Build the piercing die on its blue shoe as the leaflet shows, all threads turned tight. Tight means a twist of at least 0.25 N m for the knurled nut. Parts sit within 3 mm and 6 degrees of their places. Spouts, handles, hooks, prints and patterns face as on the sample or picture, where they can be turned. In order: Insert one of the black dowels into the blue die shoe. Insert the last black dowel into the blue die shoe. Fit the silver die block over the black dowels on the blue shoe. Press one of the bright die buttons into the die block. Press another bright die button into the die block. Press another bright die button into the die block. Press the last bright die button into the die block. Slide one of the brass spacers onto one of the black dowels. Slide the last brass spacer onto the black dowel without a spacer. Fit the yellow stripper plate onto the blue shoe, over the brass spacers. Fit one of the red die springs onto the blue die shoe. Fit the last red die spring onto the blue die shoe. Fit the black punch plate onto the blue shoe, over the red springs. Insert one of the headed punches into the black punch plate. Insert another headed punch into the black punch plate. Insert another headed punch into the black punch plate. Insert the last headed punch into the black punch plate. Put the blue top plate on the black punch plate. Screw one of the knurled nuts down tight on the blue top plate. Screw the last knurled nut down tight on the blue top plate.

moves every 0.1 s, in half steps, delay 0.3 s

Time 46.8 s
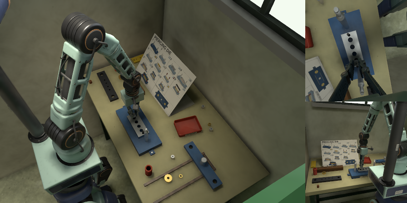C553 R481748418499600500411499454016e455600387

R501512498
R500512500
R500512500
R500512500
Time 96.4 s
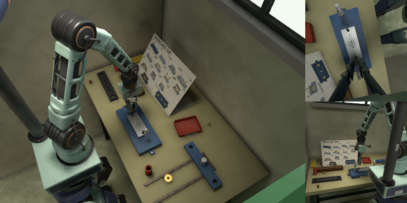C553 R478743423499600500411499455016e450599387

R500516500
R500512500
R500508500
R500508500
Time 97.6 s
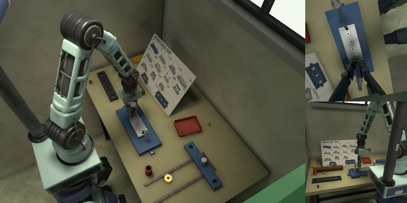C553 R479750423500600500411500455016e453602393

R500512500
R502508501
hold
hold
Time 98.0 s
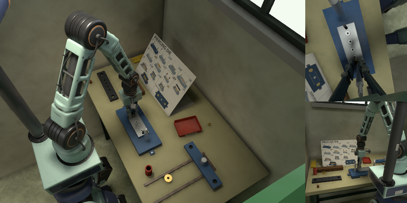C553 R479754423500600500411500455016e455604396

R500502500
R500500500500500500510
hold
hold
hold
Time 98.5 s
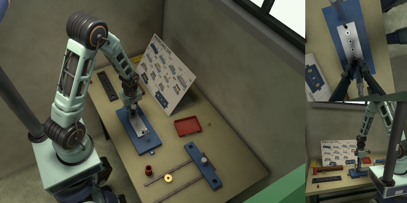C553 R479755423500600500411500455016e455604396

hold
hold
R500486500
R503470500
R508454499500504500500
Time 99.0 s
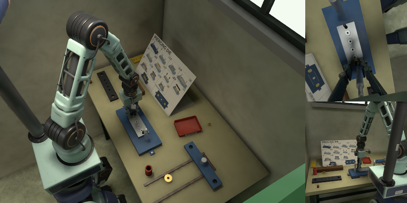C553 R479755423500600500411500455026e455604396

R524444497500510500504
R549448496500520500500
R572460495500530500500
R587478495499536502500
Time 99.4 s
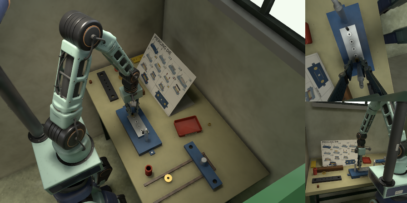C553 R480747423500600500410500457026e452601391

R588494493497538500500
R586504492498538499500
R585508494501536498500
R585510494501536498500
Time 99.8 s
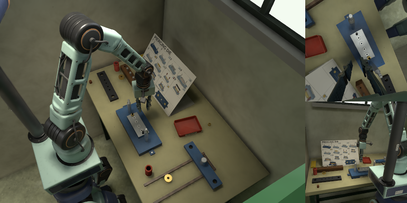C553 R499740422499600500402499482030e456601388

R586512492500538500500e539532525
R585512494501536498500
R585512494500536497500
R583512493498536499500
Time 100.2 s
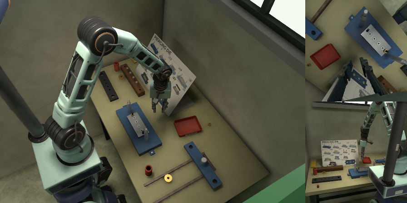C553 R518742421499600500401499511030e465607393

R585512494501536498500
R586512492501536498500
R586512492501538498500
R585514494500538497500
